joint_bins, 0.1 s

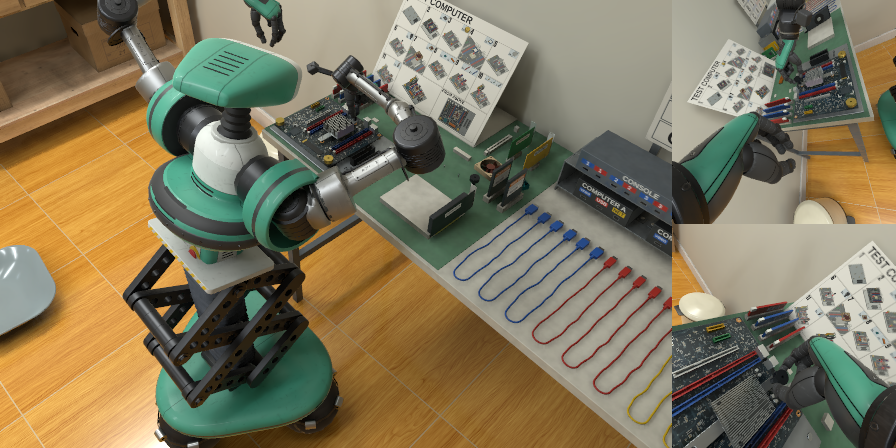R joints 129 25 -99 108 77 -64 63, 518 62 916, 0 1 -100, 89 45 0, 7, tips 15 32 124, 16 65 126, 6 44 64, -10 41 57, -22 41 52. L joints 28 126 -7 100 158 -70 -63, 455 365 1024, 1 0 -100, -49 87 0, 13, tips 15 -33 125, 24 -61 126, 7 -61 126, -10 -41 66, -21 -39 59. Torso joints 129. Base. Camera -416 -951 1964, 44 51 -74, 76 -65 -1

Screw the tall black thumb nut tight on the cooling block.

133 113 125 119 132 104 168 0 128 128 128 128 128 128 128 128 128 128 128 128 128 128 128 128 128 128 128 128 128 128 36 128 128 128 128 128 128 128 128 128 128 128 128 128 128 128 127 128 128 128
